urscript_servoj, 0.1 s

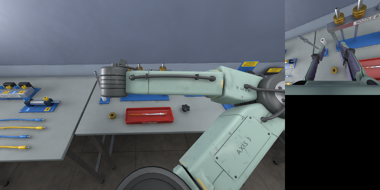R joints 46 108 -63 144 72 -79 -75, 608 220 191, 70 34 -62, 17 -93 -32, 45. Torso joints 577. Camera 236 19 511, 70 16 -69, 23 -97 0
servoj([0.8093, 1.8847, -1.0927, 2.5137, 1.2499, -1.3868, -1.3009])
rq_move(160)
set_torso([0.577])

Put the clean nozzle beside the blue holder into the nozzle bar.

servoj([0.7488, 1.9004, -1.1468, 2.5233, 1.0784, -1.3243, -1.3995])
